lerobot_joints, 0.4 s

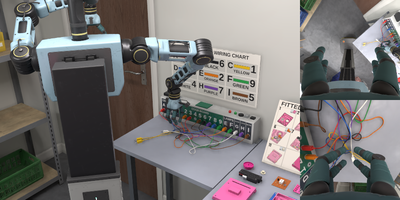R joints 11 87 -57 111 -114 49 75, 297 -417 87, 0 0 -100, -73 68 0, 17, tips 18 -17 131, 19 17 131, -19 17 131, -19 -17 131. L joints 121 9 -90 82 -60 99 -15, 411 -31 530, 0 0 -100, 0 -100 0, 112, tips 19 66 131, 19 -66 131, -19 -66 131, -19 66 131. Torso joints 863. Base. Camera -1314 -152 936, 91 -8 -40, -11 -99 -5
{"right_j1.pos": 11.0, "right_j2.pos": 87.0, "right_j3.pos": -57.2, "right_j4.pos": 110.6, "right_j5.pos": -113.7, "right_j6.pos": 49.0, "right_j7.pos": 74.6, "right_grip.pos": 15, "right_thumb_x.pos": 18.5, "right_thumb_y.pos": -16.7, "right_thumb_z.pos": 131.1, "right_index_x.pos": 18.6, "right_index_y.pos": 16.6, "right_index_z.pos": 131.1, "right_middle_x.pos": -18.6, "right_middle_y.pos": 16.8, "right_middle_z.pos": 131.1, "right_ring_x.pos": -18.6, "right_ring_y.pos": -16.6, "right_ring_z.pos": 131.1, "left_j1.pos": 120.8, "left_j2.pos": 9.2, "left_j3.pos": -90.3, "left_j4.pos": 81.9, "left_j5.pos": -60.3, "left_j6.pos": 98.6, "left_j7.pos": -15.2, "left_grip.pos": 100, "left_thumb_x.pos": 18.6, "left_thumb_y.pos": 66.1, "left_thumb_z.pos": 131.0, "left_index_x.pos": 18.6, "left_index_y.pos": -66.1, "left_index_z.pos": 131.0, "left_middle_x.pos": -18.6, "left_middle_y.pos": -66.1, "left_middle_z.pos": 131.0, "left_ring_x.pos": -18.6, "left_ring_y.pos": 66.1, "left_ring_z.pos": 131.0, "t1.pos": 863.4, "forward.pos": 0.0, "left.pos": 0.0, "turn_left.pos": 0.0}

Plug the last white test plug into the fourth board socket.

{"right_j1.pos": 14.4, "right_j2.pos": 77.8, "right_j3.pos": -55.8, "right_j4.pos": 110.1, "right_j5.pos": -119.4, "right_j6.pos": 57.6, "right_j7.pos": 64.7, "right_grip.pos": 15, "right_thumb_x.pos": 18.4, "right_thumb_y.pos": -16.5, "right_thumb_z.pos": 131.2, "right_index_x.pos": 18.6, "right_index_y.pos": 16.9, "right_index_z.pos": 131.3, "right_middle_x.pos": -18.6, "right_middle_y.pos": 17.5, "right_middle_z.pos": 131.0, "right_ring_x.pos": -18.6, "right_ring_y.pos": -16.5, "right_ring_z.pos": 131.2, "left_j1.pos": 120.9, "left_j2.pos": 9.2, "left_j3.pos": -90.3, "left_j4.pos": 81.9, "left_j5.pos": -60.3, "left_j6.pos": 98.6, "left_j7.pos": -15.1, "left_grip.pos": 100, "left_thumb_x.pos": 18.6, "left_thumb_y.pos": 66.1, "left_thumb_z.pos": 131.0, "left_index_x.pos": 18.6, "left_index_y.pos": -66.1, "left_index_z.pos": 131.0, "left_middle_x.pos": -18.6, "left_middle_y.pos": -66.1, "left_middle_z.pos": 131.0, "left_ring_x.pos": -18.6, "left_ring_y.pos": 66.1, "left_ring_z.pos": 131.0, "t1.pos": 863.5, "forward.pos": 0.0, "left.pos": 0.0, "turn_left.pos": 0.0}
